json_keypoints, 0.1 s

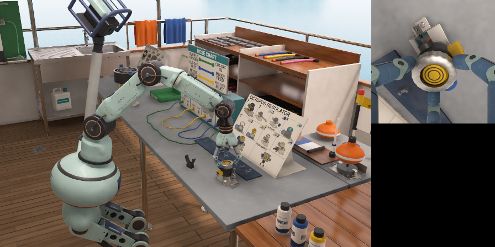R 508 -274 92, 7 -4 -100, -73 68 -8, 53, tips 0 -33 146, 31 18 146, -30 18 146. Base. Camera 50 -1683 883, 17 91 -38, 98 -19 0
{"arm": {"points": [498.9, -269.1, 212.0, 534.3, -298.5, 95.3, 481.1, -248.6, 89.5], "thumb": [0.0, -33.1, 146.1], "index": [31.0, 17.9, 146.0], "middle": [-29.5, 18.4, 146.1]}, "base": [0.0, 0.0, 0.000]}

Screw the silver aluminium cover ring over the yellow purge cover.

{"arm": {"points": [506.9, -272.6, 211.3, 530.5, -293.4, 91.9, 487.5, -253.8, 90.8], "thumb": [0.0, -20.9, 141.8], "index": [14.8, 8.4, 140.4], "middle": [-14.0, 9.4, 141.0]}}
